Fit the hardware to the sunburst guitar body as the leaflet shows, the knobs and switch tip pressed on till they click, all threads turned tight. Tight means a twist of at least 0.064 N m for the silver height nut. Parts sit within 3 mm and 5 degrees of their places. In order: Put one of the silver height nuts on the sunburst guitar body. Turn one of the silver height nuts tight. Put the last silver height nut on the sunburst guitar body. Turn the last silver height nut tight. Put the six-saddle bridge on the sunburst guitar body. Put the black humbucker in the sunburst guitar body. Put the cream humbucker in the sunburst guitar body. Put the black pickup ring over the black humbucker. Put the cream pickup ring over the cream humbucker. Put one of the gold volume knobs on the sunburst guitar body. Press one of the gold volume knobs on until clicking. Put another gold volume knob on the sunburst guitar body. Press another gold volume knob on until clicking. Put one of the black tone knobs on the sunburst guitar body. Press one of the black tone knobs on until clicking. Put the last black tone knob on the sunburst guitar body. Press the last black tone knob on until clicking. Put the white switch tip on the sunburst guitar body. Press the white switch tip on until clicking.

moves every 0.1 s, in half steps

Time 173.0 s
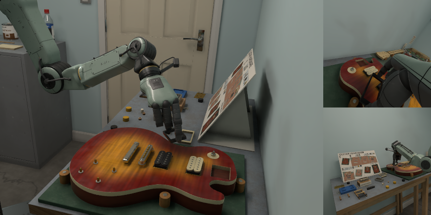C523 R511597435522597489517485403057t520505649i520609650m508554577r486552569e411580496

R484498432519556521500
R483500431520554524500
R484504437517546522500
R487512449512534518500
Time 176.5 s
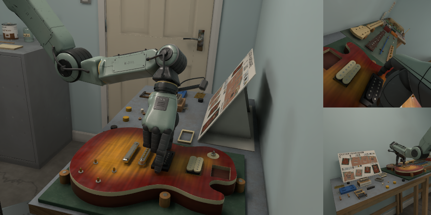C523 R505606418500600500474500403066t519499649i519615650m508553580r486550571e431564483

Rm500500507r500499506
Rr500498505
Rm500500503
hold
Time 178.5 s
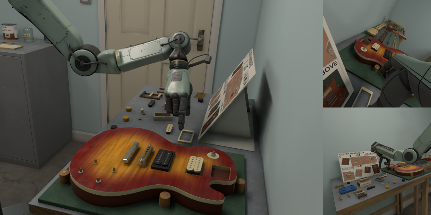C523 R524604474512599496474499403067t519497649i519615650m508552590r486548579e434567509

R522538535510500527500
R514536522506500519500
R507524507
R503514502502498501500
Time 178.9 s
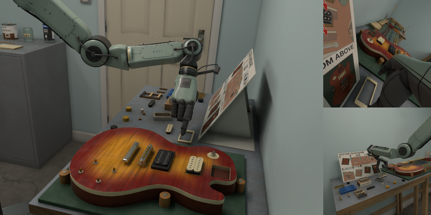C523 R526611479500600499475499403067t519497649i519615650m508552590r486548579e443558510

R501506498502500501500
hold
hold
hold
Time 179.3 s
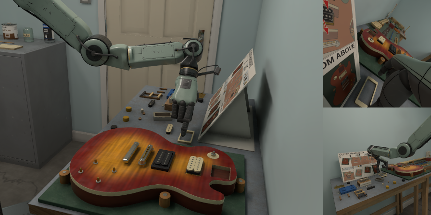C523 R526612478499600500474500403067t519497649i519615650m508552590r486548579e444557510

R500514497
R501528496
R503534495
R503532495
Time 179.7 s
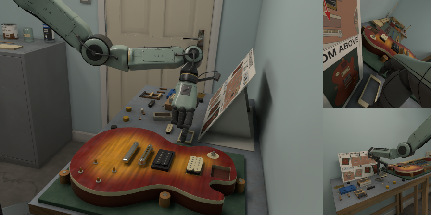C523 R526618478499600500474500403067t519497649i520615650m508552590r486548579e445557509

R502524497
R500516500
hold
R499504502
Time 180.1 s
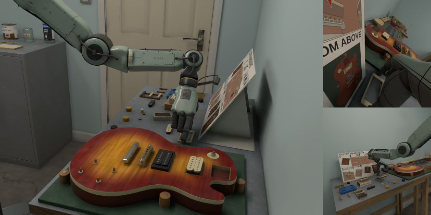C523 R527621477500600500474500403068t519497649i520615650m508552590r486548579e445557509

hold
Rt500503500i500496500
Rt500505500i500495500
Ri500494500
Rt500506500i500493500
Rt500506500i500493500
Rt500506500i500493500
Rt500506500i500492500
Rt500503501i500496501
Rt500507501i501492501m500500498r500500499
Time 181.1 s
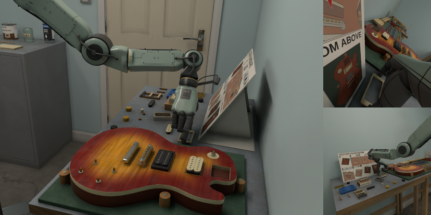C523 R527621477500600500474500403059t519502648i519608649m508552590r486548579e445557509

Rt500511501i501489501m500499496r500500496
hold
Rm500500496r500500496
Rm500500496r500500497
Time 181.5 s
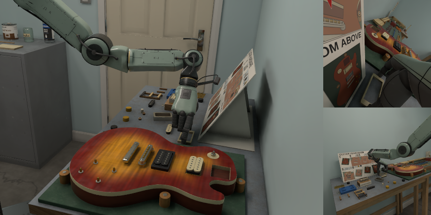C523 R527620477500600500474500403057t519503649i519607650m508552585r486548575e445557509

Rm500500496r500500497
Rm500500496r500501497
R500502500m500500496r500501497
R500498500t501509500i501491500m500500496r500501497
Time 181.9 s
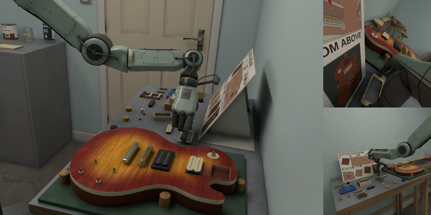C523 R527620477500600500474500403057t519503649i519607650m508552580r486549571e445557509

R500492503r500501497
R500484503t501508500m500501498
R500480500r500502498
R497478498500500497500t500508501i500492501m500502499
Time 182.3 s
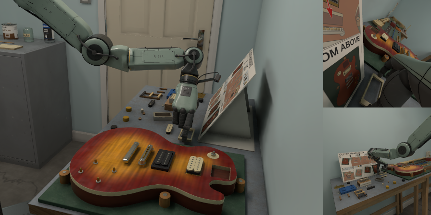C523 R527618478499600500475500403058t520503648i519606649m508553577r486550568e445557509

R494472491497500490500r500501500
R492460480496500482500
R490454466494500474500
R489454446490500466500
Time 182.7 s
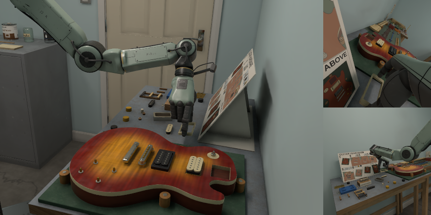C523 R526611474510599498475500403059t520503649i519607650m508554577r486551568e437564508

R489456429487500464500
R493462409485500470500
R496468392486502478500
R499474384490502490500
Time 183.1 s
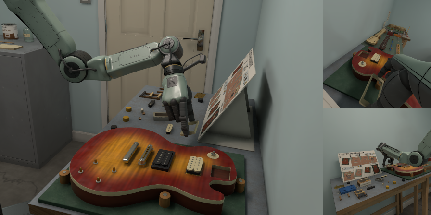C523 R525600453534593487474496403059t520503649i519607650m508554577r486551568e427572502

R503480382493502503500
R506486384500502517500
R506492394506500526500
R509494415510500527500
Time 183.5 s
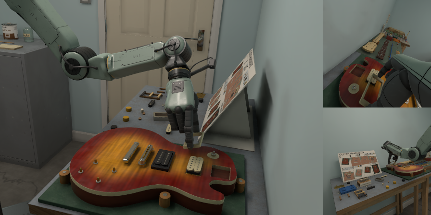C523 R525597428524596487474494404059t520503649i519607650m508554577r486551568e435564490

R506498436511500525500
R507500446511500525500
R505506455511500523500
R503510461509500519500
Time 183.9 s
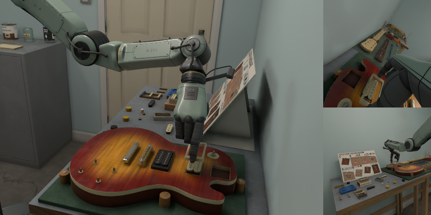C523 R526598415505600497475498403059t520503649i519607650m508554577r486551568e446547480

R501514474506502512500
R500514486504500505500
R500510497
R500504500
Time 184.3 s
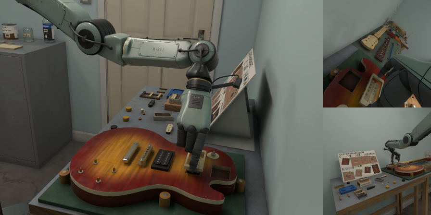C523 R526601412499600500475500403059t520503649i519607650m508554577r486551568e450540476

hold
R500500500
hold
R499502502
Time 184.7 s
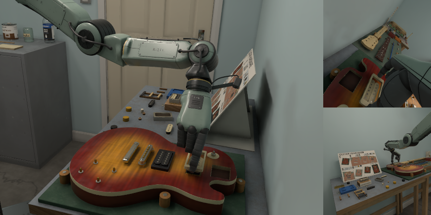C523 R526601412500600500475500403059t520503649i519607650m508554577r486551568e450540476

R499506502499500502500
R502510501
R502510501
R500508500
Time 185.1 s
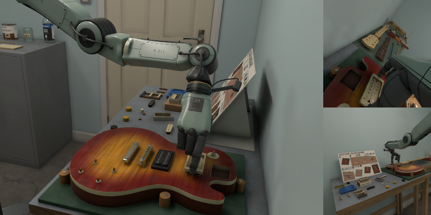C523 R526603412499600500475499403059t520503649i519607650m508554577r486551568e451539476

R500508500t499508500i502493500m500499501r500500501
R500508500
R500508500
R500506500
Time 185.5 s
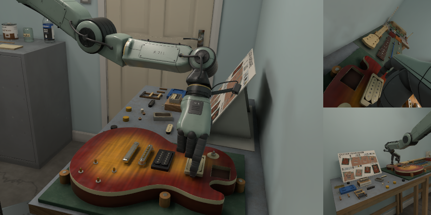C523 R526605412499600500475499403058t519503649i520607650m508553577r486551569e451538476

R500508500
hold
R500502500498500499500
hold
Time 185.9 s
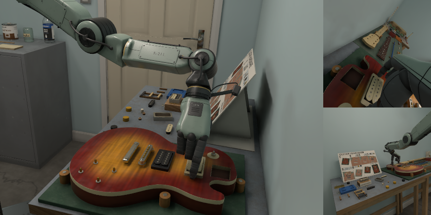C523 R526606412499600499475499403058t518503648i520607650m508553577r486551569e451538476

hold
R499498502t501505500i499495500
Rt500502500i500498500
R500498500t500499500i500501500
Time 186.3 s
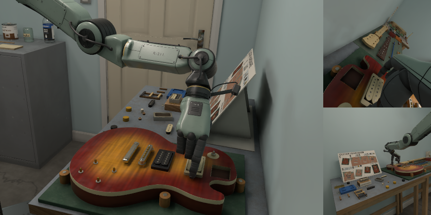C523 R526606412499600499475499403059t519502648i520607650m508553577r486551569e451539476

hold
Rt500499500
Rt500499500i500501500
Rt500497500i500504500
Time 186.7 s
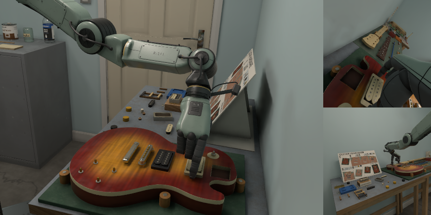C523 R526606412499600499475499403061t518501648i520609650m508553577r486551569e451539476

Rt500494500i500508500m500499504r500499503
Rt501496500i500506500m500500507r500499506
Rt501499500m500499508r500499506
Rm500500507r500499506
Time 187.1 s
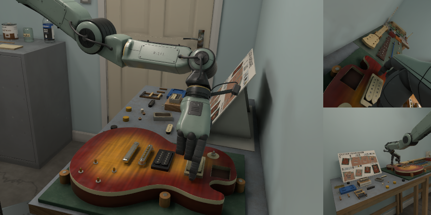C523 R526606412499600499475499403069t519496648i520615650m508552584r486550574e451539476

Ri499500500m500500505r500498505
hold
Rm500500502
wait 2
R499492502
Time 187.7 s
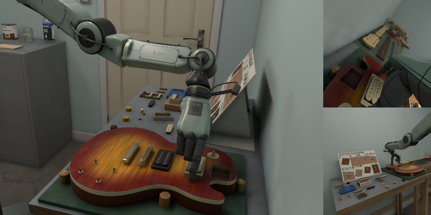C523 R526606412499600499475499403068t519497648i519616650m508552589r486548579e451539476

R498482503t500503500i500497500
R492478511498500496500t500507500i500494500
R486478520497498493500t500510500i500491500
R483478524496498492500t500511500i500490500
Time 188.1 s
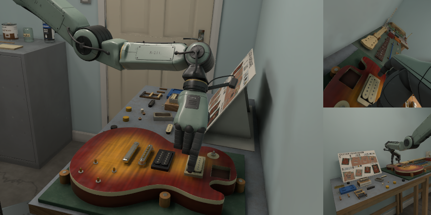C523 R525601414502600498476498403058t519503648i519610650m508552589r486548579e447546478

R478482531494498491500t500511500i500489500
R473492535494496488500t500511500i500489500
R472494536492496487500t500511500i500489500
R471494538492496487500t500511500i500489500
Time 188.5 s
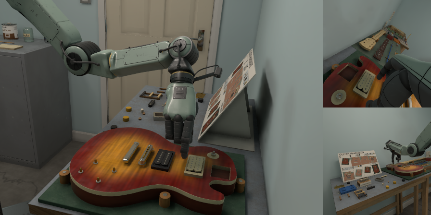C523 R520598421511599493478495403038t519517648i519596650m508552589r486548579e437561485

R469494544492494487500t500509500i500489500
R461496551492492484500t500509500i501490500
R457498558491492481500t500507500i500495500
R451498566490490483500t500502500i500497500
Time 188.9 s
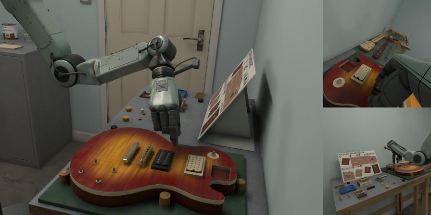C523 R512597432524596487482491402022t519528648i520584650m508552589r486548579e422574494

R442500582490488486500t500502500
R433502595493486490500i500496500m500500499
R428504601496482495500t500500501i500499500m499500500
R429504604498480499500t500502500i500498500
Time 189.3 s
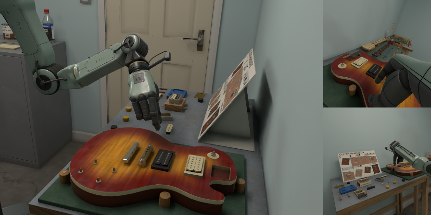C523 R498597452534593485493486401019t519529649i520582650m508552589r486548579e400585505

R429506604500480503500t500501500i500501500
R430510605503480507500
R433514605504480508500
R434516603509482509500
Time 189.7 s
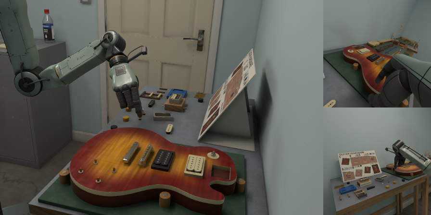C523 R483598476533594490508487401018t520530649i520583650m507552589r486548579e381589510

R437518600512482511500
R443522594512482514500
R450528587511484513500
R462532578510486510500
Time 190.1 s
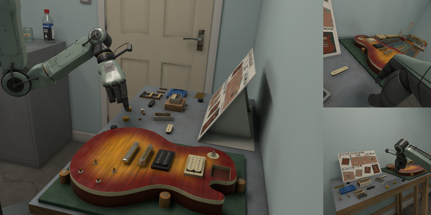C523 R470603497527596500521495402018t520530649i520583650m507552589r486548579e369590510

R476536559510490507500
R488538541507494505500
R498532523
R503520510
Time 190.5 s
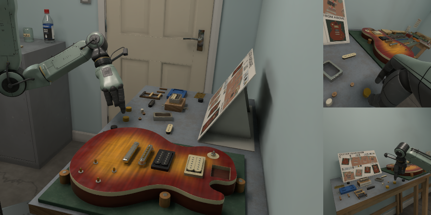C523 R466610507524597505526499403018t520530649i520583650m507552589r486548579e365590509

R503508502
hold
R500500500
hold
R502504501
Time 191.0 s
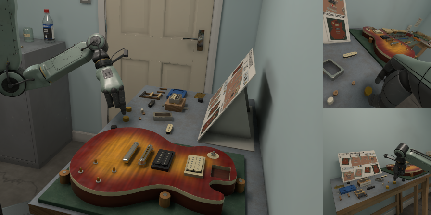C523 R467611507523597506526500403018t520530649i520583650m507552589r486548579e365590509

R507514500
R511524498
R511530498
R512530501
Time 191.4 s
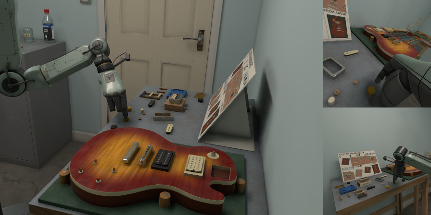C523 R469616507523597506526500403018t520530649i520583650m507552589r486548579e365590509

R509524501
R504514501
R500506500
R500502500
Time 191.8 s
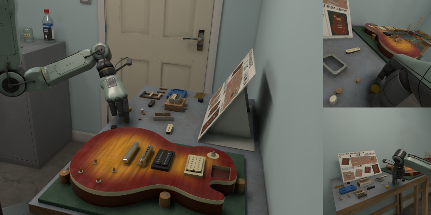C523 R470620507523597506526500403018t520530649i520583650m507552589r486548579e365590509

hold
Rt500504500i500496500
Rt500505500i500495500
hold
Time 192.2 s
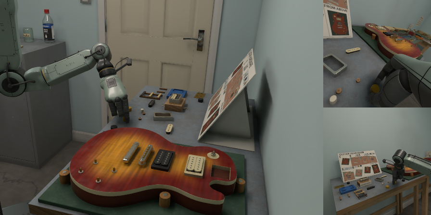C523 R470620507523597506526500403013t520534649i520579650m507552589r486548579e365590509

Rt500504500i501495500
Rt500504500i501495500
Rt500504500i501495500
Rt500502499i500497499
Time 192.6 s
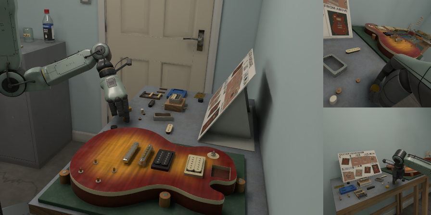C523 R470620507523597506526500403009t520536649i521576651m507552589r486548579e365590509

Rt501508497i501492497m501500497r500500498
Rt501514496i502486496m501500496r500500496
Rt501515496i502486496
Rm500500496r500500496
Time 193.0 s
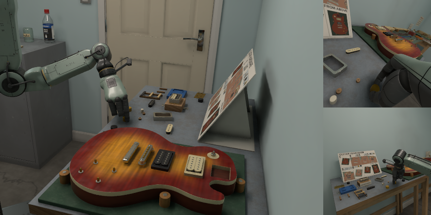C523 R470620507523597506526500403007t520537648i521575650m508552586r486548576e365590509

Rt501515496m500500496r500500497
Ri502486496m500500496r500500497
Rm500500496r500501497
hold
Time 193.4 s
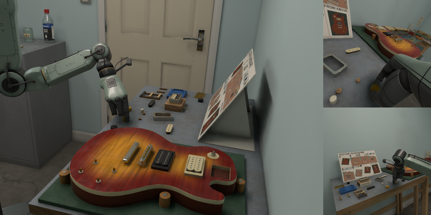C523 R470620507523597506526500403007t519537648i522575650m508552580r486549572e365590509

R498494499t502514496m500500496r500501497
R494486498
R492472487m500501497r500501497
R495460469497500498500
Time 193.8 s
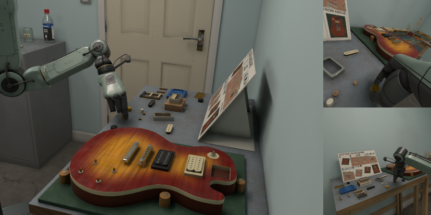C523 R469615505524597506526499403008t520537648i522575650m508553577r486550569e365590509

R502452445495502494500
R510450421490504490500m500501499r500502499
R515454400485504490500
R517462387481504492500
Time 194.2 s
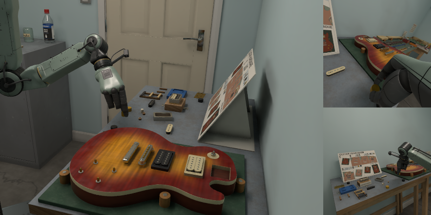C523 R471605486530595497524490403008t520537648i522575650m508554576r486552567e364590510

R517468380481506492500
R516472377483506496500
R516478374484504498500
R517482370488504499500
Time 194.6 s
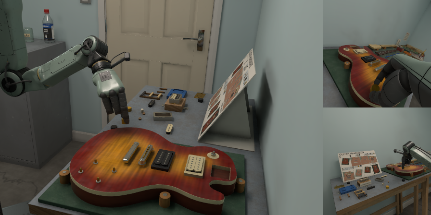C523 R475599457532594487521479404008t520537648i522575650m508554576r486552567e369590510

R514484370492504501500
R513486372
R510490375502500504500
R506492377510498507500
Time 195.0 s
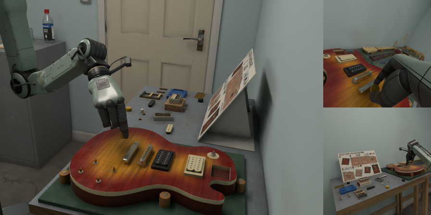C523 R477597429529595487521481404008t520537648i522575650m508554576r486552567e381589504

R503494382516496509500
R496498392520494507500
R490502407520496507500
R488510430515498506500
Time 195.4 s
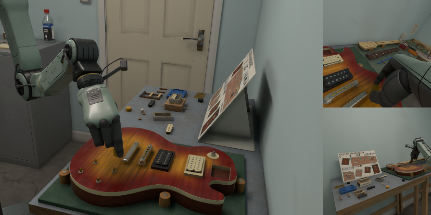C523 R475597407523597503525497403008t520537648i522575650m508554576r486552567e394584488

R490516456510498503500
R492518480t503514496
R495512494
hold
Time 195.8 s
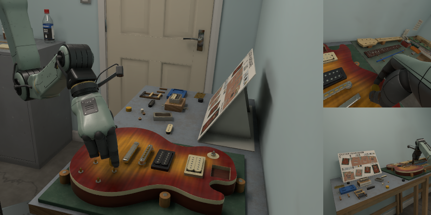C523 R474600403523597506526500404008t521537648i522575650m508554576r486552567e395583484

hold
hold
R502502501502500501500
R502508501503500502500
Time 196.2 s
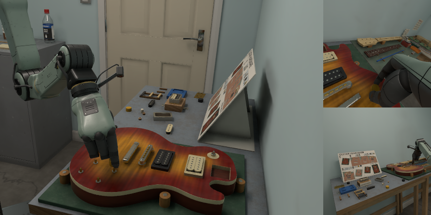C523 R474600403522597507526501403008t521537648i522575650m508554576r486552567e395583484

R501510498504500505500
R501510498504500505500
R500510500
R499510502
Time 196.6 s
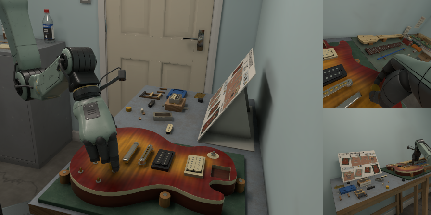C523 R474603403520598509526504404008t521537648i522575650m508554576r486552567e396583483

R500508500
R500508500
R500510500
R500510500
